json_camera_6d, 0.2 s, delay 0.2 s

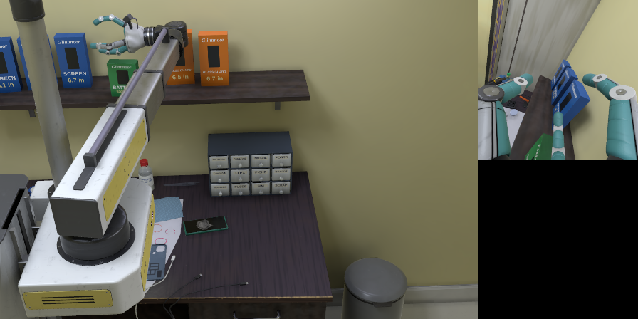R -440 -375 1943, -100 4 7, 4 -53 85, 88, tips 0 -53 146, 45 26 147, -44 26 147. Camera 1407, -2 -83 -56
{"arm": {"position": [-0.440, -0.375, 1.943], "rotation": [-0.073, -0.849, -0.524, 0.037, -0.527, 0.849], "gripper": 0.088, "thumb": [0.000, -0.053, 0.146], "index": [0.045, 0.026, 0.147], "middle": [-0.044, 0.026, 0.147]}}

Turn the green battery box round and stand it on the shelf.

{"arm": {"position": [-0.450, -0.334, 1.874], "rotation": [-0.056, -0.848, -0.527, 0.036, -0.529, 0.848], "gripper": 0.088, "thumb": [0.000, -0.052, 0.146], "index": [0.045, 0.026, 0.147], "middle": [-0.045, 0.026, 0.147]}}
